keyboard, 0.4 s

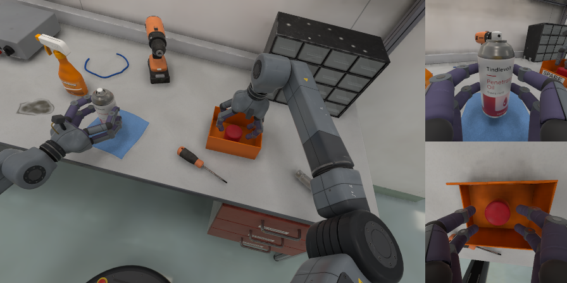R 171 628 493, -11 99 6, 98 11 -17, 80, tips 22 -49 175, 22 49 176, -22 49 176, -22 -49 176. L -259 591 489, 50 4 87, 87 0 -50, 57, tips 22 37 175, 22 -39 175, -22 -39 175, -22 38 175. Camera 707, 11 82 55, 99 -14 0

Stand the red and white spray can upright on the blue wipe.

R> d4 r70 s1 L> f34 x15
